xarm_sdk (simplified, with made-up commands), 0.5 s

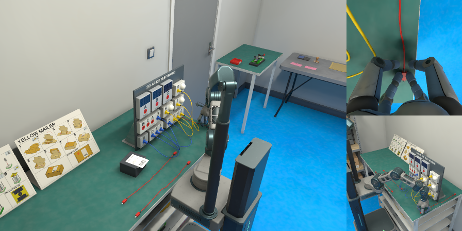R 383 -564 21, 1 0 -100, -69 -73 -1, 28, tips 0 -28 157, 28 0 158, 0 18 159, -19 0 159. Base. Camera -444 1044 1214, 49 -69 -53, -80 -60 4
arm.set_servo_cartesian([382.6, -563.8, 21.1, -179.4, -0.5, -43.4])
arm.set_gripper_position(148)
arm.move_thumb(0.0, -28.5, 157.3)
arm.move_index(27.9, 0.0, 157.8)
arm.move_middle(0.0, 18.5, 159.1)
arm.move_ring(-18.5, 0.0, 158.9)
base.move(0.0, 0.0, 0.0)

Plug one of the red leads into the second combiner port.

arm.set_servo_cartesian([359.9, -566.9, 64.8, -179.9, -0.2, -34.0])
arm.set_gripper_position(69)
arm.move_index(28.0, 0.0, 157.8)
arm.move_middle(0.0, 1.9, 151.1)
arm.move_ring(-2.7, 0.0, 151.1)
